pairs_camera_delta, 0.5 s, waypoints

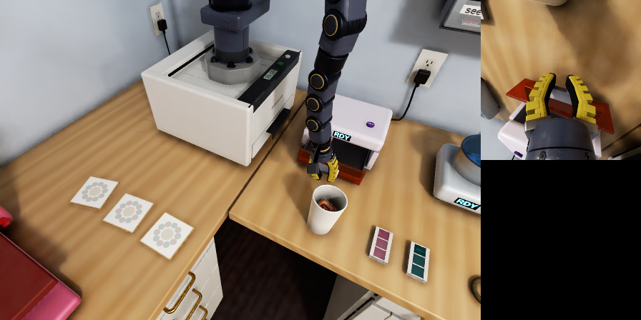R 229 40 724, 25 78 58, -83 -13 54, 18. Camera 605, 0 -68 -73

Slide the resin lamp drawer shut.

position x=+34 y=-43 z=+39 rotation rx=+7.0 ry=+2.9 rz=-2.7 grip=-3
